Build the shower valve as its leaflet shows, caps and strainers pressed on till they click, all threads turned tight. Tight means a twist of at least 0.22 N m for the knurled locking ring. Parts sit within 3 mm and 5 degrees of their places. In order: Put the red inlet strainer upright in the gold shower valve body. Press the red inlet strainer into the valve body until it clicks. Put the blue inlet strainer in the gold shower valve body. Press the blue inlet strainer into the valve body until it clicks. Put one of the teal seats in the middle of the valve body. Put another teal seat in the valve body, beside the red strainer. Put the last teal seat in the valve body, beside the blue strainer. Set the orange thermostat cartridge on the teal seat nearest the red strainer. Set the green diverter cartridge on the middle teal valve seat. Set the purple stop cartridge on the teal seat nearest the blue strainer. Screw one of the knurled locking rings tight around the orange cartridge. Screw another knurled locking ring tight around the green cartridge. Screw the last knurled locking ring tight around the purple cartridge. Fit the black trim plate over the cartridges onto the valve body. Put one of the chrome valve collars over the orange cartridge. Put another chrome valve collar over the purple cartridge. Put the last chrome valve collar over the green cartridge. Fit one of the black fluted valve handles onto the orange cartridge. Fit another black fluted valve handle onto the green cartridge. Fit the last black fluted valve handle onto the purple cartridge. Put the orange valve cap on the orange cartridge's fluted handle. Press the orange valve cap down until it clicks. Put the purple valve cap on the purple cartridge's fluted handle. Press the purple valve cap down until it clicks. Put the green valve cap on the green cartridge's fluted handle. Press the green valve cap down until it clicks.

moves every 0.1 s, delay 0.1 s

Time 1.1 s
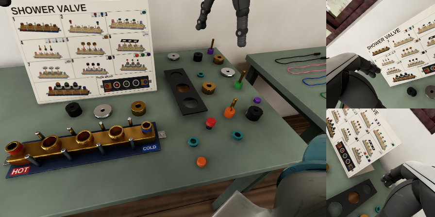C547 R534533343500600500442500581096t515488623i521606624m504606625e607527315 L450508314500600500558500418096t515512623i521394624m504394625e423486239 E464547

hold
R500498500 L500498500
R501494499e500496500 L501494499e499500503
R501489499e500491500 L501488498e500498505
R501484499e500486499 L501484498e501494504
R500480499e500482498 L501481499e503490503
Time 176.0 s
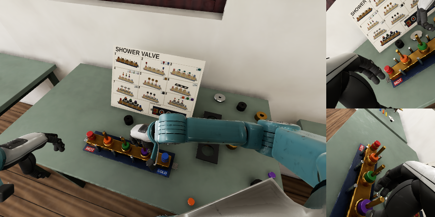C550 R485622316500600501420500561037t515521624i524573625m506573625e576589304 L428606297500600500482499402060t515491624i524416625m507416626e389588218 E481550

R511455512503501502500 L549504526500511500500
R522470523504503503500 L550503526500512499500
R531488531506505504500 L550503525500512499500
R536503534507505505500 L549504524500511500500
R538511533507506504500e545487484 L549504525501511500500
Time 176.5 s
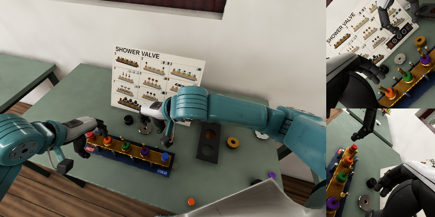C550 R497610329494599510424489565037t515521624i524573625m506573625e590581305 L455608310499600499462499408060t515491624i524416625m507416626e404594241 E481550

R542513528505508503500e543484483 L549504525501511499500
R545512522503509502500 L548505525501511499500
R549509515501509500500 L548508524500511500500
R551506509499510499500 L548510524500511500500
R551504505497511499500 L547513524501511499500
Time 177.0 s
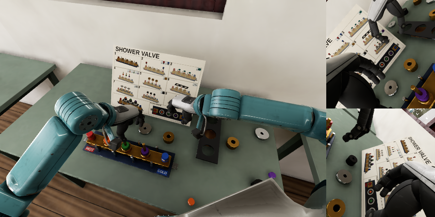C550 R519615339494599516435484574037t515521624i524573625m506573625e607573297 L479611322499600499445499416060t515491624i524416625m507416626e417594256 E481550

R551503502495511498500 L546517524501511499500
R552502499494511498500 L544523523501510499500
R552501497494512498500 L541528521501509499500e528491516
R550500496494511499500 L534535517500508499500e517487516
R546499496493510499500 L525539513500506499500e510486515
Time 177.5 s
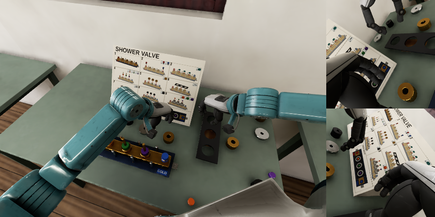C550 R547616339499600507452493587037t515521624i524573625m506573625e624554287 L503622334500600499430499428060t515491624i524416625m507416626e435590267 E481550

R537499496494508499500 L513535508501503499500e504490509
R526499496496506499500 L504527504e500495504
R513499498 L500515501e499499501
L499506500
L500501500500500500500
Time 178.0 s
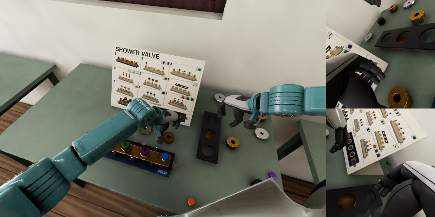C550 R562615337500600500461500592037t515521624i524573625m506573625e629537281 L508636337500600500427500432060t515491624i524416625m507416626e438586272 E481550

R500500500500501500500
hold
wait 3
R500501500
hold
hold
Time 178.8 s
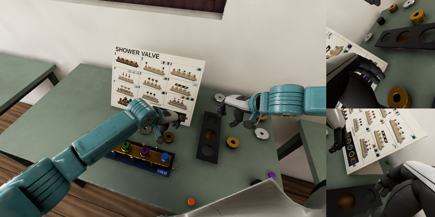C550 R562616337500600500462500592037t515521624i524573625m506573625e629537281 L508636337500600500427500432060t515491624i524416625m507416626e438586272 E481550

hold
L500512499e500499501
L501523499e501499502
L501526500e502498502
L501523500e503498502
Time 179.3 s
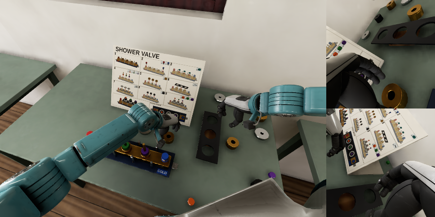C550 R562616337500600500462500592037t515521624i524573625m506573625e629537281 L508644337500600500427500432060t515491624i524416625m507416626e438585272 E481550

L500514500e502498501
hold
L500500500
hold
Lt500496500i500503500m500503500
Lt500494500i500505500m500505500
Li500505500m500505500
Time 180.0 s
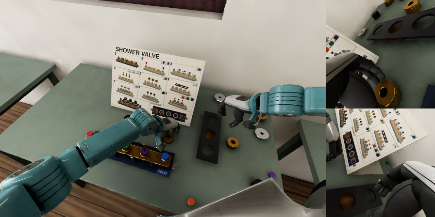C550 R562616337500600500462500592037t515521624i524573625m506573625e629537281 L508648337500600500427500432055t515488624i524419625m507418626e439585273 E481550

Lt500495500i500505500m500506500
Lt500496500i500505500m500506500
Lt500496500i500505500m500506500
Lt500496500i500505500m500506500
Lt500501500i500502500m500500499
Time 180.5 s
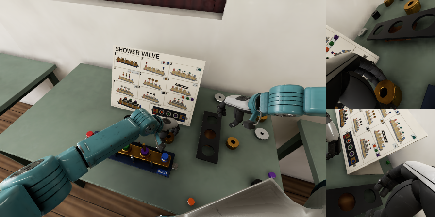C550 R562616337500600500462500592037t515521624i524573625m506573625e629537281 L508648337500600500427500432043t515484625i524426626m507426626e439585273 E481550

Lt500493499i499503499m500504498
Lt501486498i499505499m499506498
L500499500t502480496i499508498m499509497
L499490500e493494505
L497478500500499500500t501481496i499509498m500510497e486487508
L491467499500497500500m500510498e479486507
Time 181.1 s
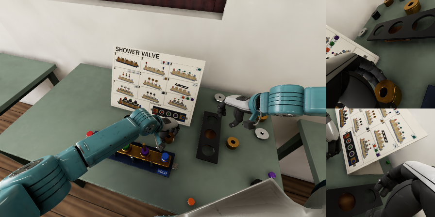C550 R562616337500600500462500592037t515521624i524573625m506573625e629537281 L508645337500600500427500431041t516482624i524426625m506426625e436582274 E481550

L484460498499495500500e474488504
L475460496499492500500e469490500
L469462495500490500500e467490496
L464465495500488500500e466490493
L461469494499487500500e468495490
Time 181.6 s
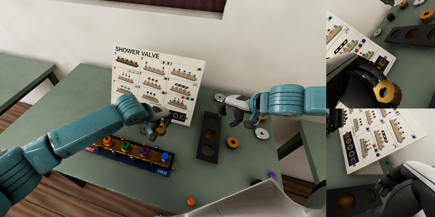C550 R562616337500600500462500592037t515521624i524573625m506573625e629537281 L498626335500600500435500424040t515482624i524426625m506426625e423578274 E481550

L458472494499487500500e469498487
L456474494500486500500e470496486
L455476494500485500500e470492485
R500500499 L455477494499485500500
L454479494499486500500
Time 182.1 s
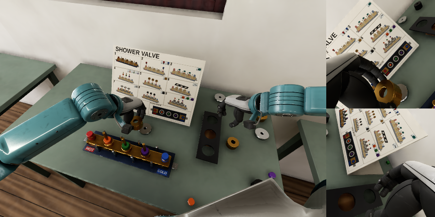C550 R562616337500600500462500592037t515521624i524573625m506573625e629537281 L473610332501600500460500408040t515482624i524426625m506426625e403574266 E481550

L454481493500486501500
L455485493500485501500
L458491494500486500500
L469501496499490500500
L482509497499494500500t500482496
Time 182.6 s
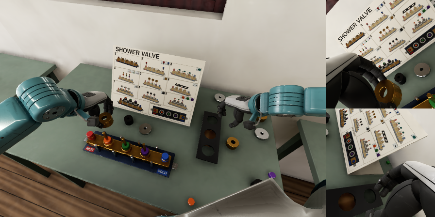C550 R562616337500600500462500592037t515521624i524573625m506573625e629537281 L449603329501600500485500401040t515482624i524426625m506426625e391571256 E481550

L492508499
hold
hold
hold
L501511500
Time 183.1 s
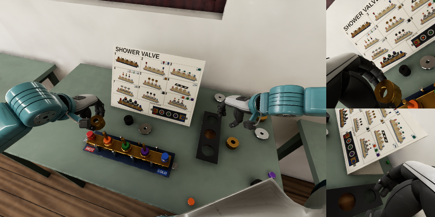C550 R562616337500600500462500592037t515521624i524573625m506573625e629537281 L446605328501600499488499401040t514482624i524426625m506426625e391571254 E481550

L501523500
L501533500
L501538501e504513493
L501539500e504513493
L500536500e505513493
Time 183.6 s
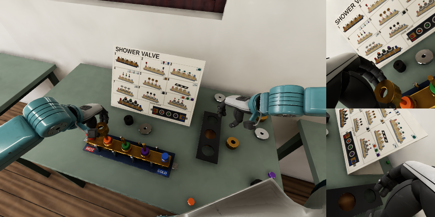C550 R562616337500600500462500592037t515521624i524573625m506573625e629537281 L447620328501600499488499401040t514482624i524427625m506426625e393578251 E481550

L500530499e505511494
L501524499
L501515499
L501508499
L500504500
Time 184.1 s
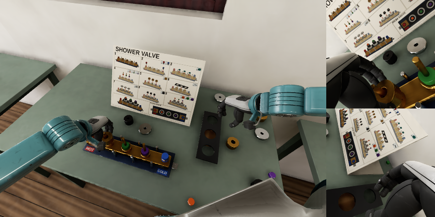C550 R562616337500600500462500592037t515521624i524573625m506573625e629537281 L447633328501600499488499401040t514482624i524427625m506426625e395582249 E481550

L499502501
L498501502
L499500502
L498500501
L498500499
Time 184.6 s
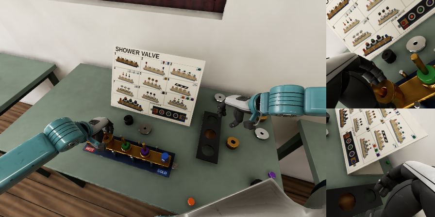C550 R562616337500600500462500592037t515521624i524573625m506573625e629537281 L447634328501600499488499401041t514482624i524427625m506427626e395582249 E481550

L499500498
L501500499
L502500500
L502500501
L500501501
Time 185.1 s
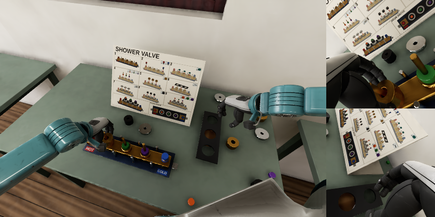C550 R562616337500600500462500592037t515521624i524573625m506573625e629537281 L447635328501600499488499401040t514482624i524427625m506427626e395583249 E481550

L499501501
L499502500
L499503500500502501500
L499503500500516501500
L499503500499532500500
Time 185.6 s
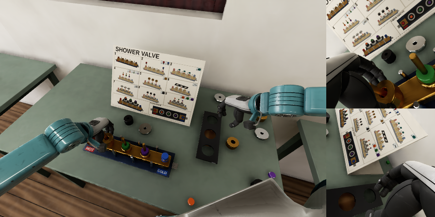C550 R562616337500600500462500592037t515521624i524573625m506573625e629537281 L447635328500600500484500401040t515483624i524427625m506427625e394581249 E481550

L499503500499539500500
L499502500500537500500
L499502501500524499500
hold
hold
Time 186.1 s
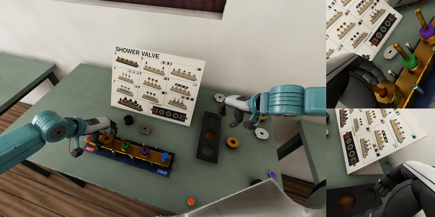C550 R562616337500600500462500592037t515521624i524573625m506573625e629537281 L447635328501600500436500423040t515483624i524427625m506427625e390574252 E481550

hold
L500502501500500501500t499490499i499504500m500504499
L501502504t500499500i500500501m500501500
L499502516500500501500t500501500i500499500m500499500
L498501528t500501500i500498500m500498500
